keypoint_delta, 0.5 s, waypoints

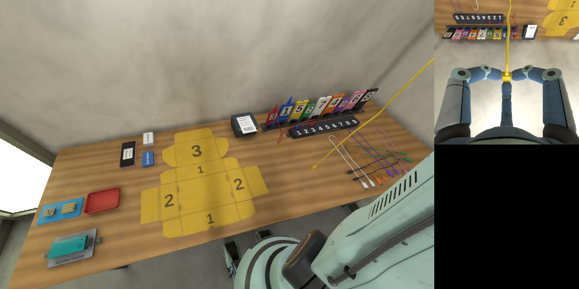R 433 63 397, -10 91 41, -95 -21 23, 16, tips 0 -17 132, 14 9 132, -13 8 131. Base. Camera 1509, 0 82 58, 100 0 0

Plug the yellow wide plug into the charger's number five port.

R502500501486496504514502497t500502499i498498499m501499499 B500468500
